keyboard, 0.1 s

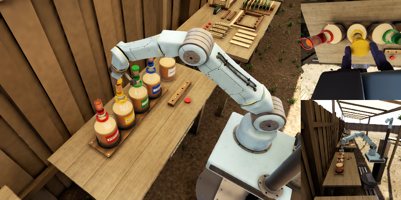R -191 683 751, -31 94 13, 39 0 92, 42. Base. Camera 1050, -2 74 67, 100 3 0

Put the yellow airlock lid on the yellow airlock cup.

> f3 x14
